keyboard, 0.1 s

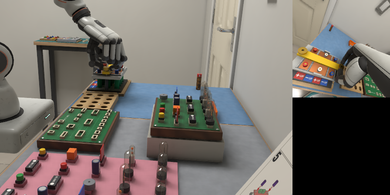R -135 250 1078, 0 100 -1, 97 0 -26, 9, tips 25 45 155, 25 88 157, 9 62 105, -14 57 94, -31 56 85. Base. Camera 338, 1 31 95, 100 -4 0

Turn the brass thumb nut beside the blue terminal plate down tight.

> e6 x2 thumb 0 3 -1 index 0 -1 -2 middle 1 0 -1 ring 0 0 -1 little 0 0 -2
